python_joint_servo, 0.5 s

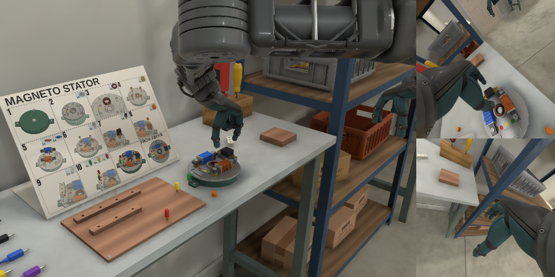R joints 82 30 -107 131 35 -89 107, 384 -30 108, 0 0 -100, 100 0 0, 86, tips 15 -4 125, 24 97 125, 6 98 125, -10 40 66. L joints -6 96 -19 105 127 -42 -73, 431 429 97, 6 3 -100, -46 89 0, 32, tips 15 -15 124, 15 -80 126, 6 -44 74, -10 -40 66. Torso joints 405. Base. Camera -473 733 529, 88 -25 -41, -27 -96 1
right.servo_j([1.434, 0.531, -1.862, 2.287, 0.615, -1.554, 1.867])
right.gripper.move(0.086)
right.move_thumb(0.015, -0.004, 0.125)
right.move_index(0.024, 0.097, 0.125)
right.move_middle(0.006, 0.098, 0.125)
right.move_ring(-0.010, 0.040, 0.066)
left.servo_j([-0.110, 1.671, -0.331, 1.834, 2.215, -0.730, -1.270])
left.gripper.move(0.032)
left.move_thumb(0.015, -0.015, 0.124)
left.move_index(0.015, -0.080, 0.126)
left.move_middle(0.006, -0.044, 0.074)
left.move_ring(-0.010, -0.040, 0.066)
torso.move(0.405)
base.move(0.000, 0.000, 0.000)

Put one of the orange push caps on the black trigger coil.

right.servo_j([1.430, 0.530, -1.864, 2.284, 0.610, -1.553, 1.868])
right.move_thumb(0.015, -0.004, 0.124)
left.servo_j([0.209, 1.909, -0.862, 1.991, 2.588, -0.453, -1.696])
left.gripper.move(0.015)
left.move_thumb(0.015, -0.026, 0.125)
left.move_index(0.015, -0.066, 0.126)
left.move_ring(-0.010, -0.041, 0.065)
torso.move(0.407)
